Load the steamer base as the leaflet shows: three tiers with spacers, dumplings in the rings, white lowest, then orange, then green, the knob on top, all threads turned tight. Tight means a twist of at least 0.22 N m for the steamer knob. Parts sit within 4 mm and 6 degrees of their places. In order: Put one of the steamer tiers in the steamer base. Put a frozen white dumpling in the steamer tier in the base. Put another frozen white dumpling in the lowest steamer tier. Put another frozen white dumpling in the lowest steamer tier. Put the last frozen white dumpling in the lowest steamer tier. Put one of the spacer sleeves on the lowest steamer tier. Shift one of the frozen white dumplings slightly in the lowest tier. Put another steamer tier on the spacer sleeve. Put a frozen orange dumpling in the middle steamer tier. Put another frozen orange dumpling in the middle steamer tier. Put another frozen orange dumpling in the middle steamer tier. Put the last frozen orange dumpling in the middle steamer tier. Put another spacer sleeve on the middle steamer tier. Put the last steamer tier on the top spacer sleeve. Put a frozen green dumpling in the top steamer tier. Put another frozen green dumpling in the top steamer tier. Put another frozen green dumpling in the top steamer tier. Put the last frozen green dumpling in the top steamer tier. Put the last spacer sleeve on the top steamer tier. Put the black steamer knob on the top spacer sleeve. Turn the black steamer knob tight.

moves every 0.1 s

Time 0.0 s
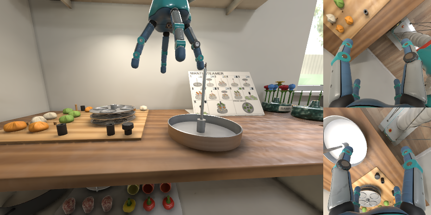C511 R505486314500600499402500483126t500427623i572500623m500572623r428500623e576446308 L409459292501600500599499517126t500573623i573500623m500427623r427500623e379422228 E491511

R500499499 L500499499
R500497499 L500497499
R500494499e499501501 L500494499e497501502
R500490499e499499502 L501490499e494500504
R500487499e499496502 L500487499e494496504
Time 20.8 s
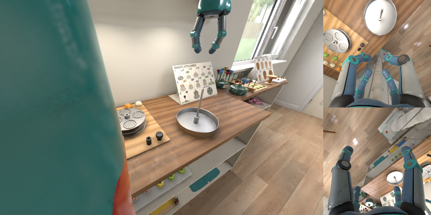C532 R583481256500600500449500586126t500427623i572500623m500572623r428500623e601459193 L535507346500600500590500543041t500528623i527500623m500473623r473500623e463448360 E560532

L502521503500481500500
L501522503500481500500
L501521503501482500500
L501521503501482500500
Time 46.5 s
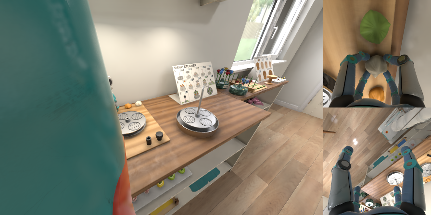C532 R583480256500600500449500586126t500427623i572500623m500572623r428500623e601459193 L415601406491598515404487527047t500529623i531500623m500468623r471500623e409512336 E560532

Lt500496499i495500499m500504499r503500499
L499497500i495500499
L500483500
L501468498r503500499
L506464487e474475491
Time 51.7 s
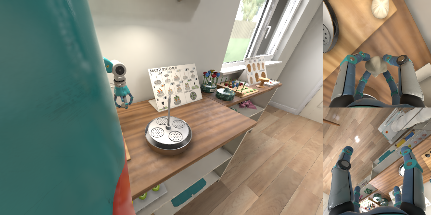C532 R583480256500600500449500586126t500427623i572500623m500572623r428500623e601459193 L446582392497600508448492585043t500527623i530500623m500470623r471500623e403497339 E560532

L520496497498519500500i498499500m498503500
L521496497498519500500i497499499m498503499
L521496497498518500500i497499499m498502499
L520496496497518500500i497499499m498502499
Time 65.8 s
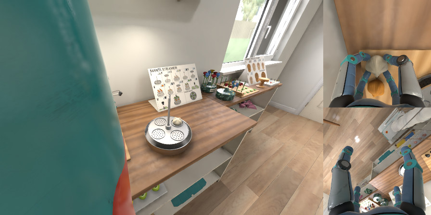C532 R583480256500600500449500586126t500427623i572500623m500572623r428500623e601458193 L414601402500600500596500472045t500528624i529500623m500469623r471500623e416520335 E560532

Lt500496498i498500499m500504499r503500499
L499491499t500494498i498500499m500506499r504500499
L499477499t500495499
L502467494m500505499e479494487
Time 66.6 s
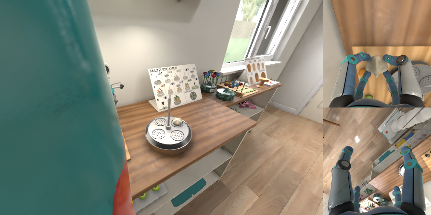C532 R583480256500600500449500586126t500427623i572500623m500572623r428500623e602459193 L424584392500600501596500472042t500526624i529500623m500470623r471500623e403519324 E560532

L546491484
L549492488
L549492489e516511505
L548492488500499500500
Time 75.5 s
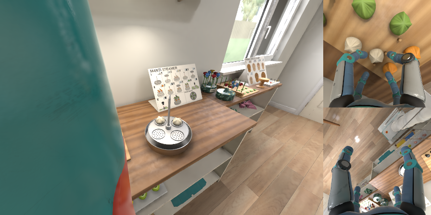C532 R583481256500600500449500586126t500427623i572500623m500572623r428500623e602459193 L352588299500600500590500543061t500538623i537500623m500463623r463500623e400522247 E560532

L500499500500488500500
L500500500500484500500
L500500500500482500500m500499500r499500500
L499500499500481500500
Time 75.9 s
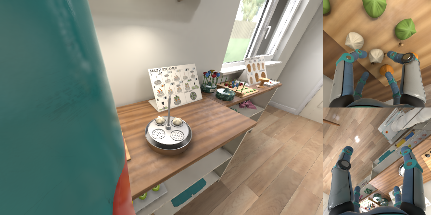C532 R583481256500600500449500586126t500427623i572500623m500572623r428500623e602459193 L352588299500600500578500562063t500538623i538500623m500462623r462500623e401523247 E560532

L499500499500481500500e504507503
L500500500500481500500
L500500500500481500500
L499499500500481500500
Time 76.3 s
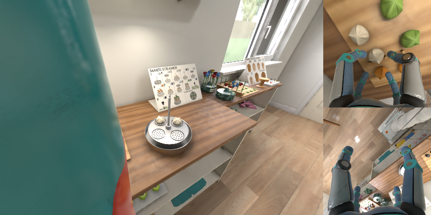C532 R583480256500600500449500586126t500427623i572500623m500572623r428500623e601458193 L352588299500600500558500582063t500538623i538500623m500462623r462500623e402525248 E560532

L500500500500481500500
L500500500500482500500e505507505
L500500500500481500500
L500500500500481500500
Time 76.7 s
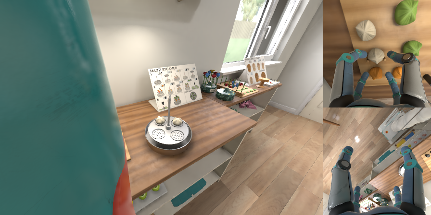C532 R583480256500600500449500586126t500427623i572500623m500572623r428500623e601459193 L352589299500600500532500595063t500538623i538500623m500462623r462500623e404528250 E560532

L499500499500481500500
L499500499500481500500
L500500500500481500500
L500500501500481500500e505507505
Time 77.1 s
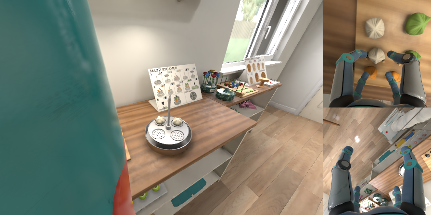C532 R583480256500600500449500586126t500427623i572500623m500572623r428500623e602459193 L352589299500600500504500600063t500538623i538500623m500462623r462500623e406529251 E560532

L500500500500481500500
L500500500500482500500
L499499499500482500500
L499499500500481500500
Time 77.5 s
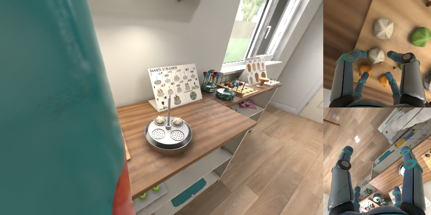C532 R583480256500600500449500586126t500427623i572500623m500572623r428500623e601458193 L352590299500600500476500597063t500538623i538500623m500462623r462500623e407531253 E560532

L500500501500481500500
L500500500500481500500e505507507
L500500499499481500500
L500500500500481500500
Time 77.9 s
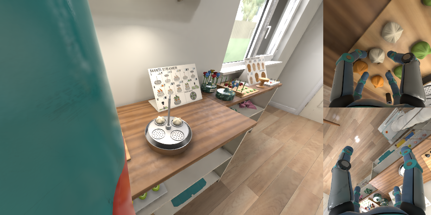C532 R583480256500600500449500586126t500427623i572500623m500572623r428500623e601458193 L352590299501600500449500586063t500538623i538500623m500462623r462500623e409534255 E560532

L499500500500481501500
L500500500500481500500e500500500
L500500500500482500500
L499500499500482500500
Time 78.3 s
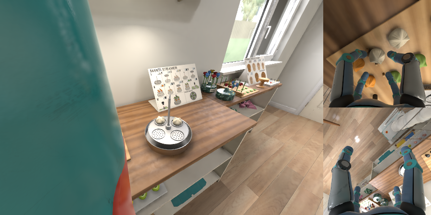C532 R583480256500600500449500586126t500427623i572500623m500572623r428500623e601459193 L352590299500600500427500568063t500538623i538500623m500462623r462500623e409534255 E560532

L500501500500481500500
L500500500500481500500e498498498
L500500500500481500500
L499500499500481500500
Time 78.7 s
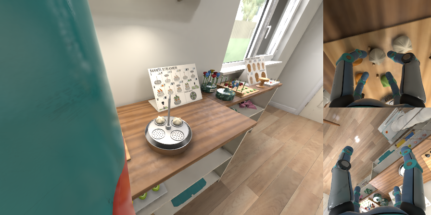C532 R583480256500600500449500586126t500427623i572500623m500572623r428500623e601458193 L351591298500600500410500544063t500538623i538500623m500462623r462500623e409534255 E560532

L500501500500481500500
L499500500500482500500e498498498
L500500500500482500500
L499500499500481500500
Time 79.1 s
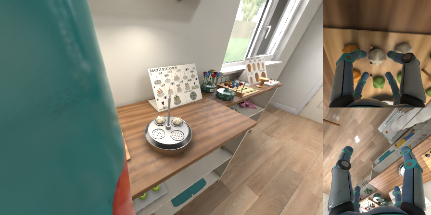C532 R583480256500600500449500586126t500427623i572500623m500572623r428500623e601458193 L351591299500600500402500518063t500538623i538500623m500462623r462500623e409535256 E560532

L500501500500481500500
L500500500500481500500e499498499
L500500500500481500500
L499501499500481500500
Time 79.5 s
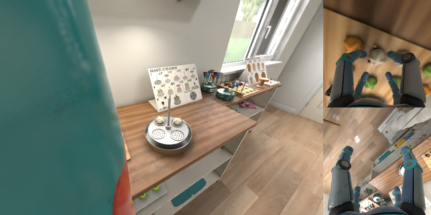C532 R583480256500600500449500586126t500427623i572500623m500572623r428500623e601459193 L351592298500600500401500489063t500538623i538500623m500462623r462500623e410535256 E560532

L500501500500481500500
L500501500500482500500e498498497
L500501500500482500500
L500501499500481500500
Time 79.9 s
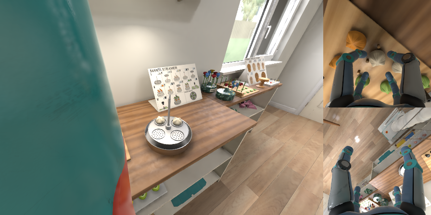C532 R583480256500600500449500586126t500427623i572500623m500572623r428500623e601459193 L351593298500600500408500461063t500538623i538500623m500462623r462500623e410535256 E560532

L500501500500481500500
L499502500500481500500e498498499
L500503500500482500500
L500504499500484500500
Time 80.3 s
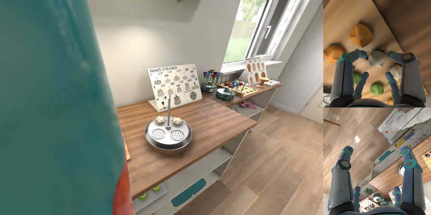C532 R583480256500600500449500586126t500427623i572500623m500572623r428500623e601458193 L351594298500600500422500437063t500538623i538500623m500462623r462500623e410535257 E560532

L500507499500487500500
L499513500500492500500
L500517500
L500512500
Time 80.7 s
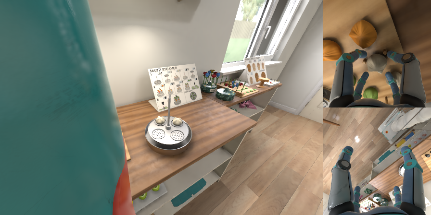C532 R583480256500600500449500586126t500427623i572500623m500572623r428500623e601459193 L351600298500600500431500427063t500538623i538500623m500462623r462500623e411537259 E560532

L500504500
hold
Lt500499500
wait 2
Lt500499500i495500500m500505500r505500500
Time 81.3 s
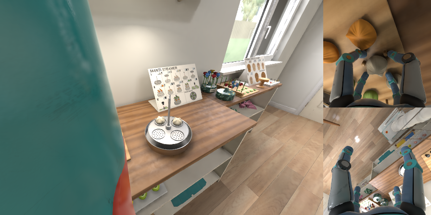C532 R583480256500600500449500586126t500427623i572500623m500572623r428500623e602459193 L351601298500600500431500428064t500539623i538500623m500462623r462500623e411537259 E560532

Lt500499500
Lt500499500i495500500m500505500r505500500
Lt500499500i495500500m500505500r505500500
Lt500499500i495500500m500505500r505500500
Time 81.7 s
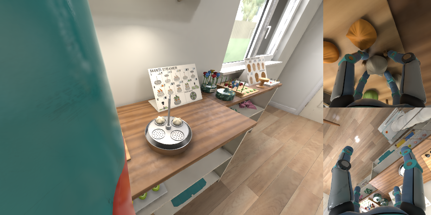C532 R583480256500600500449500586126t500427623i572500623m500572623r428500623e602459193 L351601298500600500431500428058t500539623i533500623m500468623r468500623e411537259 E560532

Li495500500m500505500r505500500
Li495500500m500505500r505500500
Li495500500m500505500r505500500
Li498500499m500502499r502500499
Lt500497500i497500499m500503499r504500499
hold
Lt500497499
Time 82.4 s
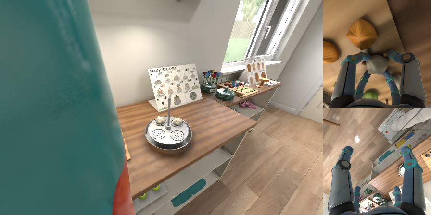C532 R583480256500600500449500586126t500427623i572500623m500572623r428500623e602459193 L351601298500600500431500428053t500539623i529500623m500472623r472500623e411537259 E560532

Li497500499m500503499r503500499
hold
hold
Lt500498500
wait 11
Lr502501499
Lr502501499
Lr502501499
Li498501500r502501500
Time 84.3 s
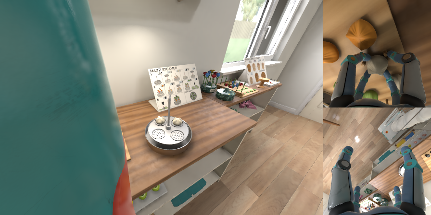C532 R583480256500600500449500586126t500427623i572500623m500572623r428500623e602459193 L351601298500600500431500428053t500539623i528500623m500472623r472500623e411537259 E560532

Li498501500r502501500
Li498501500r502501500
Li498501499r502501499
Li498501499r502501499
Li498501499r502501499
Li498501500r502501500
Li498501500r502501500
Li498501500r502501500
Li498501499r502501499
Li498501499r502501499
Li498501499r502501499
Li498501500m500502500r502501500
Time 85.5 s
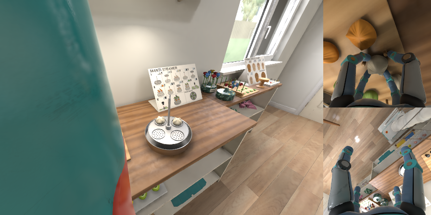C532 R583480256500600500449500586126t500427623i572500623m500572623r428500623e602459193 L351601298500600500431500428053t500539623i528500623m500472623r472500623e411537259 E560532

Li498501500r502501500
Li498501500r502501500
Li498501499r502501499
Li498501499r502501499
Li498501499m500502499r502501499
Li498501499r502501499
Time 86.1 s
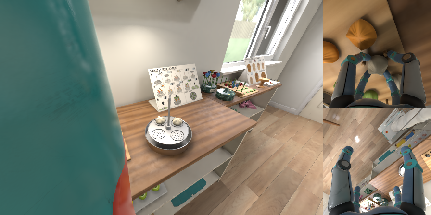C532 R583480256500600500449500586126t500427623i572500623m500572623r428500623e602459193 L351601298500600500431500428053t500539623i528500623m500472623r472500623e411537259 E560532

Li498501499r502501499
L500490500i498501500r502501500
L500474500i498501500r502501500
L504466505500504500500r503500500
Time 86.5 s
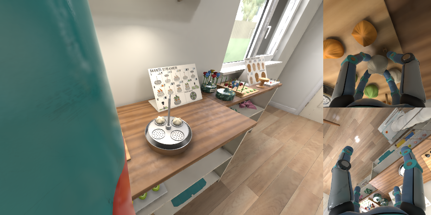C532 R583480256500600500449500586126t500427623i572500623m500572623r428500623e601459193 L351594299500600500431500428051t500537623i528500623m500472623r472500623e411536258 E560532

L512468515500510500500m500502499e494493491
L519478524500516500500e493493494
L521488528500518500500
L522494529500519500500m500502500
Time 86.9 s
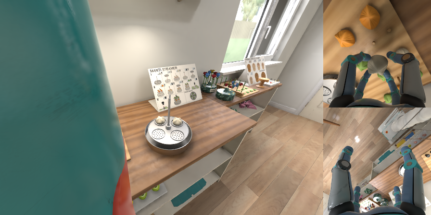C532 R583480256500600500449500586126t500427623i572500623m500572623r428500623e601458193 L359586309500600500416500446051t500537623i528500623m500472622r472500623e409534256 E560532

L522497529500519500500
L522497529500519499500e492497507
L523496529500519499500e490495507
L523496528500519500500
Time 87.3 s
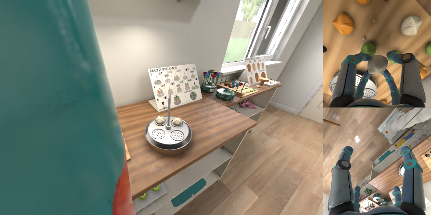C532 R583480256500600500449500586126t500427623i572500623m500572623r428500623e602459193 L369585322500600500404500472051t500537623i528500623m500472623r472500623e406533259 E560532

L525497527500519500500
L526497527500519500500
L525496526501518500500
L525496525500518499500e490496513
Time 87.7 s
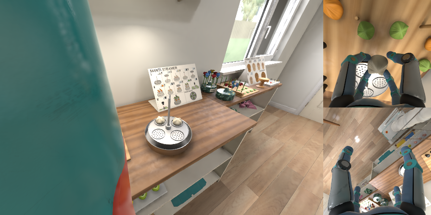C532 R583480256500600500449500586126t500427623i572500623m500572623r428500623e601459193 L380584333500600500400500500051t500537623i528500623m500472623r472500623e404534264 E560532

L526496524500519499500e488494514
L527496524500519500500
L528497524500519500500
L529496523500519500500
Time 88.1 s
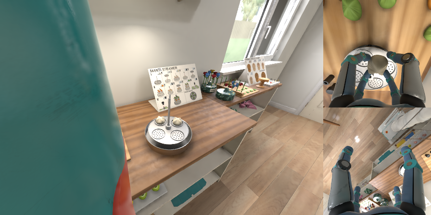C532 R583480256500600500449500586126t500427623i572500623m500572623r428500623e601458193 L392583344500600500404500529051t500537623i528500623m500472623r472500623e401533272 E560532

L529496522500519500500e493496519
L529496521500519499500e490493520
L529497520500519499500
L530497519500518500500
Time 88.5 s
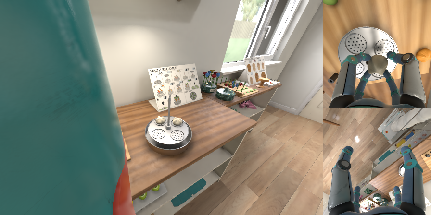C532 R583480256500600500449500586126t500427623i572500623m500572623r428500623e602458193 L405582353500600500416500555051t500537623i528500623m500472623r472500623e398531280 E560532

L532496519501519500500
L531496519501519500500
L531496518500519499500e498494526
L531496517499518500500e496491528
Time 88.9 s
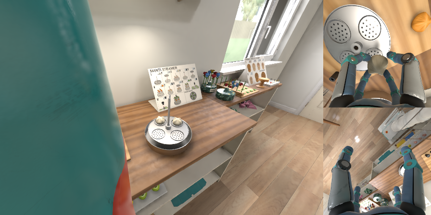C532 R583480256500600500449500586126t500427623i572500623m500572623r428500623e601459193 L419581362500600500435500576051t500537623i528500623m500472623r472500623e398530291 E560532

L532497516500518500500
L533497515500519499500
L533496514500519500500
L533496514500519500500
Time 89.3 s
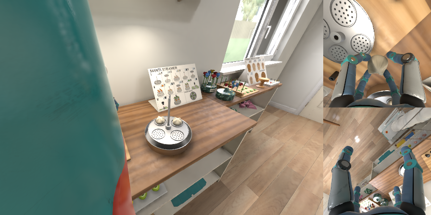C532 R583480256500600500449500586126t500427623i572500623m500572623r428500623e601459193 L433580368500600500459500591051t500537623i528500623m500472623r472500623e400529303 E560532

L533496514500519500500
L534496513500519500500
L534496511500519499500
L535496510500519499500
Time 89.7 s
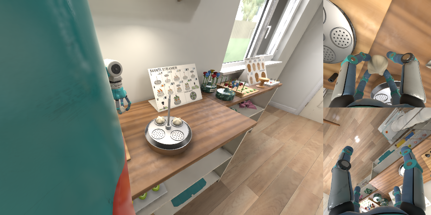C532 R583480256500600500449500586126t500427623i572500623m500572623r428500623e601459193 L448579374500600500487500599051t500537623i528500623m500472623r472500623e405528314 E560532

L535496510500518500500e519501522
L535496510500519500500r502500499e520501522
L535496508500519500500e520500521
L535496507500519500500
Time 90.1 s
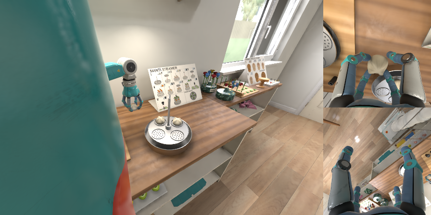C532 R583481256500600500449500586126t500427623i572500623m500572623r428500623e601459193 L464578378500600500515500599051t500537623i528500623m500472623r472500623e413528324 E560532

L535496506500518500500
L536496505500519499500
L536496504500519499500
L535496504500519500500
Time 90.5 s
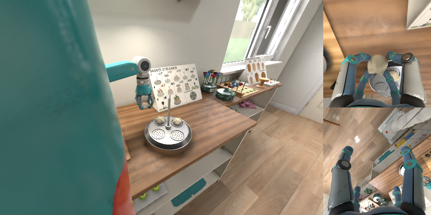C532 R583481256500600500449500586126t500427623i572500623m500572623r428500623e601459193 L479577380500600499543501590051t500537623i528500623m500472623r472500623e423527333 E560532

L536496504500519500500
L535496503500518500500e527500513
L536496501500518499500
L535497498500519499500
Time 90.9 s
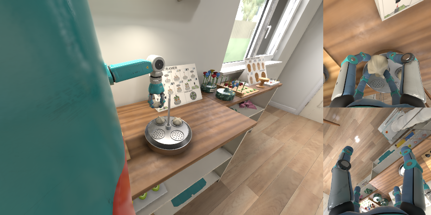C532 R583480256500600500449500586126t500427623i572500623m500572623r428500623e601459193 L495576382500600499566501575051t500537623i528500623m500472623r472500623e435526340 E560532

L534497496501519500500
L534497493501519500500
L534497490500519500500
L533497488500518500500
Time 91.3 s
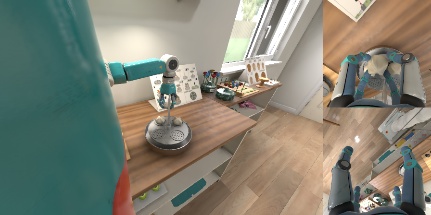C532 R583480256500600500449500586126t500427623i572500623m500572623r428500623e601458193 L510575378499600500585501553051t500537623i528500623m500472623r472500623e445525344 E560532

L533498486500519500500
L533499481500519499500e525503499
L533499476500519499500e524505497
L529498468500517500500e520506495
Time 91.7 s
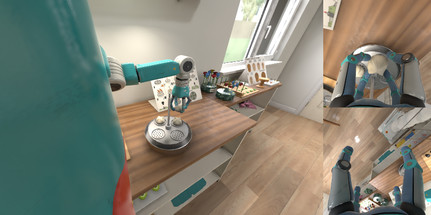C532 R583480256500600500449500586126t500427623i572500623m500572623r428500623e601458193 L525575370500600500596500527051t500537623i528500623m500472623r472500623e456525344 E560532

L523498458500513500500e513506494
L515498450500508500500e504504496
L504499447500504500500e497505496
L491501451e486502498
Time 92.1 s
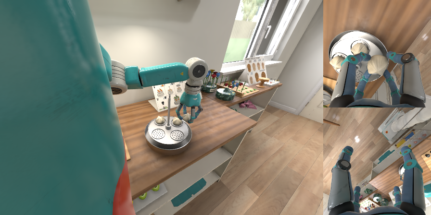C532 R583480256499600500449500586126t500427623i572500623m500572623r428500623e601458193 L530576348499600500599500516051t500537623i528500623m500473623r472500623e459528342 E560532

L476503459e474502498
L469504472
L472504484
L482502493
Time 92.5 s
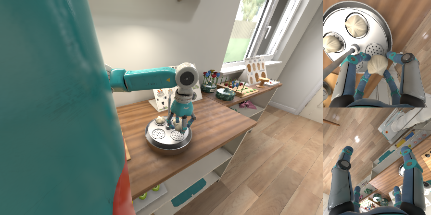C532 R583480256500600500449500586126t500427623i572500623m500572623r428500623e601459193 L519578338500600501599500516051t500537623i528500623m500473623r472500623e448529341 E560532

L491500497
hold
L499499500
hold
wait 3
